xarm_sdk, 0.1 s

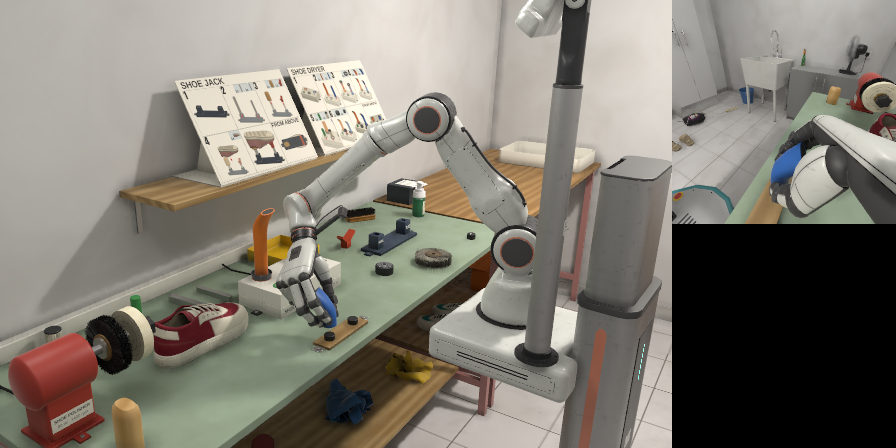R 408 277 70, -50 -7 -86, -19 98 2, 28, tips 22 43 176, 33 92 177, 9 92 177, -14 60 80, -31 60 72. Base. Camera -444 1327 762, 59 -74 -32, -79 -62 0
arm.set_servo_cartesian([408.0, 277.0, 70.1, 178.4, -30.3, -168.4])
arm.set_gripper_position(176)
arm.move_thumb(21.5, 42.5, 176.0)
arm.move_index(33.4, 92.3, 177.5)
arm.move_middle(8.6, 92.0, 177.3)
arm.move_ring(-14.4, 60.1, 79.6)
arm.move_little(-31.3, 59.6, 72.4)
base.move(0.0, 0.0, 0.0)

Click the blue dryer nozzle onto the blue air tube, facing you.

arm.set_servo_cartesian([416.8, 268.9, 83.1, 179.2, -30.5, -175.8])
arm.set_gripper_position(86)
arm.move_thumb(22.7, 61.7, 170.0)
arm.move_index(31.8, 81.4, 174.5)
arm.move_middle(8.2, 81.5, 173.4)
arm.move_ring(-14.8, 60.7, 79.0)
arm.move_little(-30.8, 59.7, 72.3)
